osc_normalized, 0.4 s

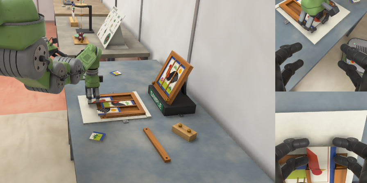R 563 163 813, 0 0 -100, 47 88 0, 37, tips 18 -26 131, 18 26 131, -18 31 132, -18 -31 131. L 494 337 945, 18 -69 -70, -97 -26 0, 70, tips 18 43 145, 18 -43 145, -18 -43 145, -18 42 146. Base. Camera -195 -890 1510, 64 63 -44, 72 -69 7

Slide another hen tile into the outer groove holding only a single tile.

[0.071, -0.034, -0.001, 0.000, 0.000, 0.000, 0.40, 0.000, 0.000, 0.000, 0.000, 0.000, 0.000, 0.000, 0.000, 0.000, 0.000, 0.000, 0.000, 0.000, 0.000, 0.000, 0.000, 0.000, 0.000, -0.10, 0.000, 0.000, 0.000, 0.000, 0.000, 0.000, 0.000, 0.000, 0.000, 0.000, 0.000, 0.000, 0.000, 0.000, 0.000]
